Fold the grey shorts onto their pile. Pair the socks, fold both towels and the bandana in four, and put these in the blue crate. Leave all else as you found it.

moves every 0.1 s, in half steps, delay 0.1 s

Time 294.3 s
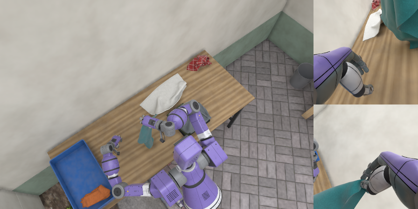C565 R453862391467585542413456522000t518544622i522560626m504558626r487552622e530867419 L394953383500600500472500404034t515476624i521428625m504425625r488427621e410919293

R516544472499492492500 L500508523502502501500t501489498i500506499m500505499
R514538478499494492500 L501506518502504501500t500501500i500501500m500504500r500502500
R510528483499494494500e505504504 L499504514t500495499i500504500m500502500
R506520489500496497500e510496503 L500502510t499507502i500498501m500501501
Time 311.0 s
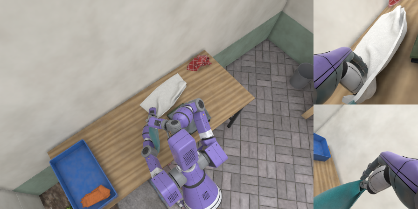C565 R463862389471588538408463515000t519543623i522558626m503552624r487550622e538865421 L461991461500599515503515401031t514477624i521431626m504431626r488430621e456930358

hold
Lt501497500
hold
L497524498t501496500
R499494502
R500492503
R500490503
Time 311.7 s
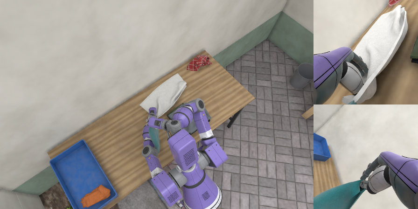C565 R463862389471588538408463515000t519543623i522558626m503552624r487550622e538865421 L461991461500599514503514401031t515477624i521431626m504431626r488430621e457930358

R500488503 Lt501496500
R502488501
R502486501 Lt502495500
R502486501i497475488
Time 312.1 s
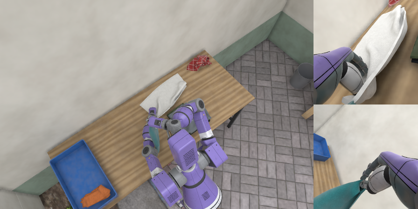C565 R463861389472588538408463515000t519543623i522558626m503551624r487550622e538864421 L461991461500599514503514401031t515477624i521431626m504431626r488430621e457930358

R500486500
R500484500
R502484501
R502484501
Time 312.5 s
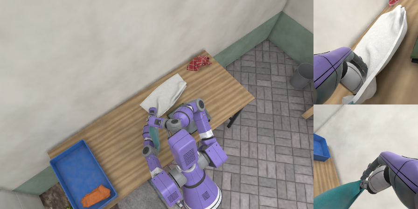C565 R463859389472588538408464515000t518544623i522559626m504547621r487550622e538863420 L461991461500599514503514401031t515477625i521431626m504431626r488430621e457930358

R500484503 Lt501494499
R499484502i497473487
R500484500t505529482
R500496503t505523485i497478489
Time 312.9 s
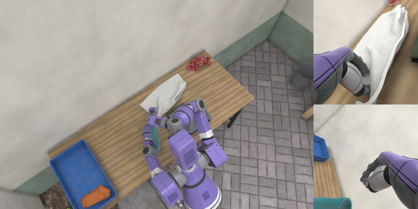C565 R463857389471588538408463515000t515553619i522555625m504547621r487550622e538862420 L461991461500599514503514401028t515474624i521431626m504431626r488430621e457930358

R500500507 Lt501500501
R500498507 L498522499t501501501
R499496504r500501500 L498524499t501503502
L498524499
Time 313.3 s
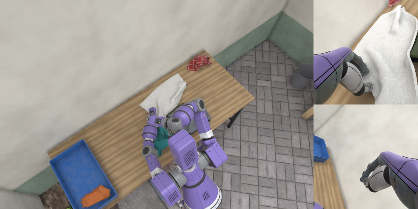C565 R464855390471588539408463515000t515554619i523555625m504547621r487550622e538862419 L461991461500599515503515401025t515471623i521431626m504431626r488430621e457930358

Rt504521487i497479490m501497499 Lt501504502
R498502506t503513492i498484493m500499500 Lt501505502
Rt501506496i499489496m500502501 Lt501506502
Rt500498500i499494499m500504503 Lt502506501
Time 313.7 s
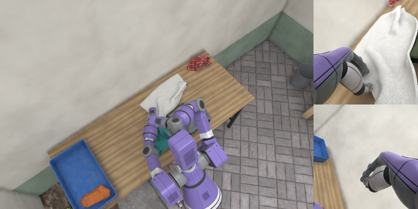C565 R464855389471588539408463515000t515553619i523556625m504547621r487551622e538861419 L461991462500599515503515401026t515472624i521431626m504431626r488430621e457930358

Rt498489503i497501501m500506503 Lt502507501
hold
R498502506t498491502i499499500 Lt502508502
R497502508
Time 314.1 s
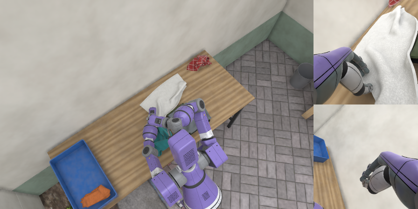C565 R464855390471588538408463515000t516549620i523556626m504549623r487551622e538861419 L461991462500599515503515401027t514473624i521431626m504431626r488430621e457930359

R497502508 Lt502509502
Rt499493502i500497500m500498501
Rt500495502i500497500 Lt503510502
Ri499497500
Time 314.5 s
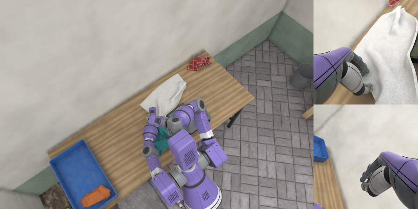C565 R463855390471588538408463515000t514541622i522555626m504553625r487551622e538862419 L461991462499599515503515401027t514473624i521431626m504431626r488430621e457930359

R501504506i499504500m500504500r500506500 Lt503511501
R510510513498498499500i500506501m500505500 Lt503512501
R520520523497498498500t501497501i500507500m500507500r500507500
R532532531494498495500t501496501i500510500m500506500r500506500 Lt503512502
